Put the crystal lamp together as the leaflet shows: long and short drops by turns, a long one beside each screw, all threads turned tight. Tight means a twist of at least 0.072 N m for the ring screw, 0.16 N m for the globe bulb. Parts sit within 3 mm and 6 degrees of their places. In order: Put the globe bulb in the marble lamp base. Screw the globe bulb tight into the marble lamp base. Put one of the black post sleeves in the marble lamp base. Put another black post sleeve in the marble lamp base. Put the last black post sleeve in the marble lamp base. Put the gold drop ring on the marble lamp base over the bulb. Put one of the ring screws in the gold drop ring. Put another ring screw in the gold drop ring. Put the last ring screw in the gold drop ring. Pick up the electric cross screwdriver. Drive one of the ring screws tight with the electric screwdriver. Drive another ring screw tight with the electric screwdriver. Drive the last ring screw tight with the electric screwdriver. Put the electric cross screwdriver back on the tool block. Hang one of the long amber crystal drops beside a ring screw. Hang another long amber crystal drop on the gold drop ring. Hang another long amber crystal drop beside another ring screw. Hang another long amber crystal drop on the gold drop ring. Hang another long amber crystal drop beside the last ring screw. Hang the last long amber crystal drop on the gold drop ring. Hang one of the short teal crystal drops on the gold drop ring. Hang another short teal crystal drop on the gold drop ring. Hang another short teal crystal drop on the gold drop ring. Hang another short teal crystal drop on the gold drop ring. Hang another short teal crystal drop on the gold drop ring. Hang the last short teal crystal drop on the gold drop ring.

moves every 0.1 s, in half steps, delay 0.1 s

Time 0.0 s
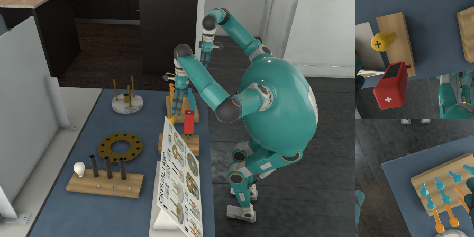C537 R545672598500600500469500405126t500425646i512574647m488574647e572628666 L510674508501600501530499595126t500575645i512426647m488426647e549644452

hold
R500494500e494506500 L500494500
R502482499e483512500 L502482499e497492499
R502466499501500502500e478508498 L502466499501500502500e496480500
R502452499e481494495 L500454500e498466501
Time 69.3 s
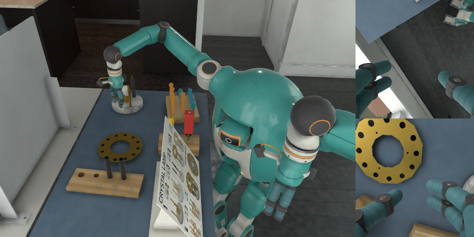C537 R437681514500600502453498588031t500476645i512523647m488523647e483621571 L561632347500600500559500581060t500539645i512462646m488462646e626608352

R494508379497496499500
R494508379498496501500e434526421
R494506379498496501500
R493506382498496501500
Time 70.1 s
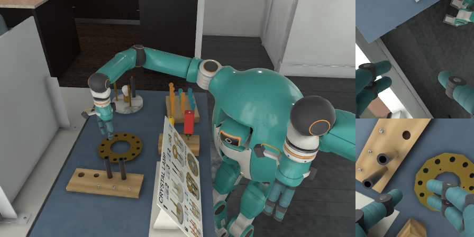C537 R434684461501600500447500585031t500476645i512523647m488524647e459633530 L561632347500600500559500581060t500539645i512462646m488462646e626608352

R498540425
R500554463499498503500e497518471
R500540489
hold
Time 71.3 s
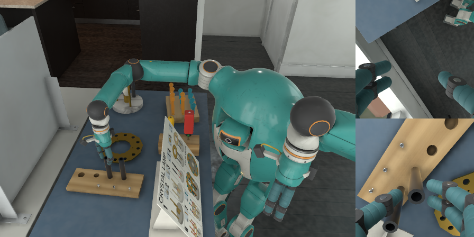C537 R433703450500600500446500584031t500476645i512523647m488523647e458641520 L561632347500600500559500581060t500539645i512462646m488462646e626608352

hold
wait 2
Rt500508500i500491500m500491500
Rt500503499i500498499m500498499
Rt500511496i500491497m500491497
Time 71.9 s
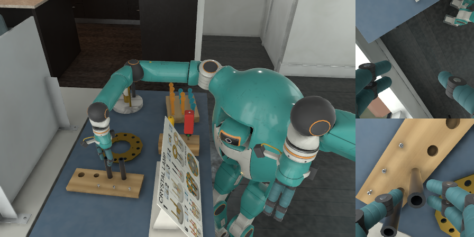C537 R433703450500600500446500584024t500479645i512520647m488520647e458642520 L561632347500600500559500581060t500539645i512462646m488462646e626608352

Rt500504500i500495500m500495500
Rt500502501i500497501m500497501
Rt500498501i500501501m500501501
Rt500510496i500494497m500494497
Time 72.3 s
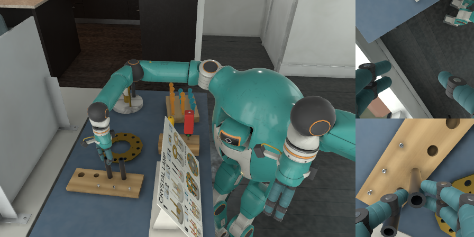C537 R433703450500600500446500584016t500483645i512516647m488516647e458642520 L561632347500600500559500581060t500539645i512462646m488462646e626608352

Rt500520490i500486493m500486493
Rt500523488i500483492m500483492
Rt500519490i500483493
R500496500t500520490i500481492m500483493
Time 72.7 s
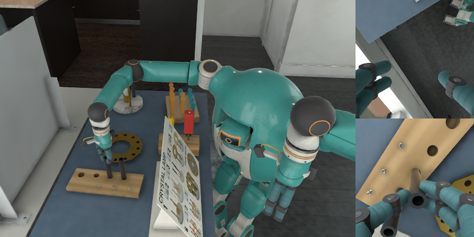C537 R433703450500600500446499584010t500487643i512514645m488514645e458642520 L561632347500600500559500581060t500539645i512462646m488462646e626608352

R500488500
R500464504
R499434513
R496424543
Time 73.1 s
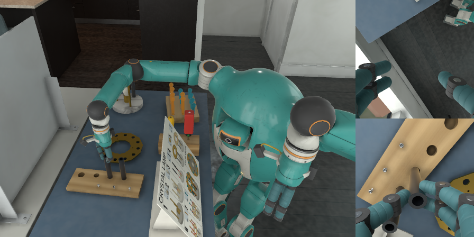C537 R433698451500600500446500584010t500487643i512514645m488513645e458638521 L561632347500600500559500581060t500539645i512462646m488462646e626608352

R494440580
R491458607
R491466616e527470599
R491470616e534470594
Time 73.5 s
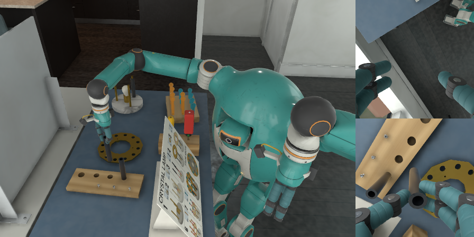C537 R432686469499600500446500584010t500487643i512514645m488513645e462631540 L561632347500600500559500581060t500539645i512462646m488462646e626608352

R492470613e540472588
R490468614e546468583
R490470614
R491470616
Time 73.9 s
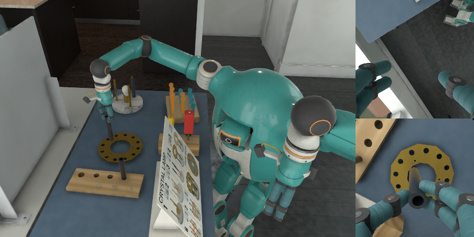C537 R430679495499600500446500584010t500487643i512514645m488513645e472625559 L561631347499600500559500581060t500539645i512462646m488462646e627608352

R491470616
R490468614
R492468613
R491468616
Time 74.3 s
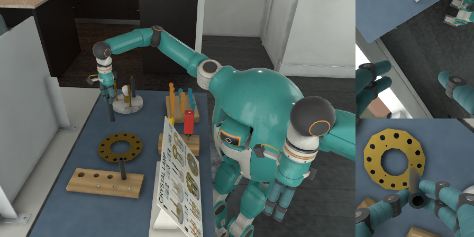C537 R428672520500600500446500584010t500487643i512514645m488513645e484620572 L561632347500600500559500581060t500539645i512462646m488462646e627608352

R491468616
R491470616
R491470616
R492470613
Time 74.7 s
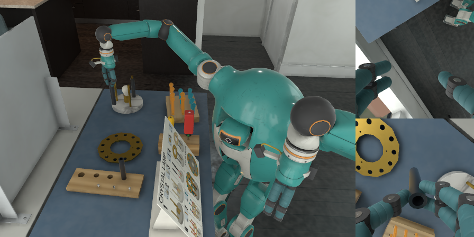C537 R426665546499600499446500584010t500487643i512514645m488513645e494616578 L561632347500600500559500581060t500539645i512462646m488462646e627608352

R492468613502500499500e518500512
R491468616
R491470616
R491470618
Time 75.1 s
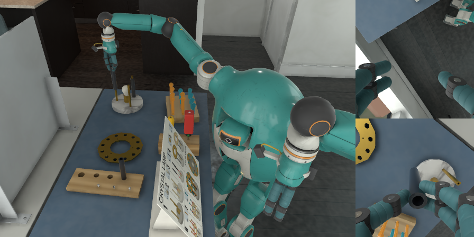C537 R424659571500600499446500584010t500487643i512514645m488513645e497615580 L561632347500600500559500581060t500539645i512462646m488462646e626608352

R491472616502500499500
R493496594
R494532561
R497540529
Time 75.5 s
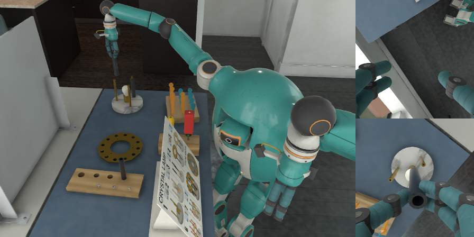C537 R423656593500600499446501584010t500487643i512514645m488513645e493617578 L561632347500600500559500581060t500539645i512462646m488462646e626608352

R500520511
R501504502
hold
hold
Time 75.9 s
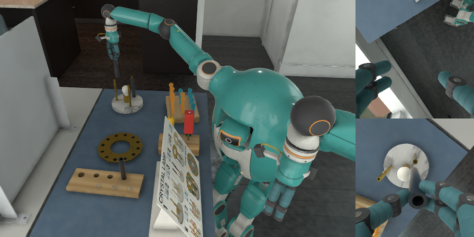C537 R423660596500600500446500584010t500487643i512514645m488513645e494617579 L561632347500600500559500581060t500539645i512462646m488462646e626608352

R488504492503500503500
R478506483506500504500
R480510482504500505500
R487510488503500503500
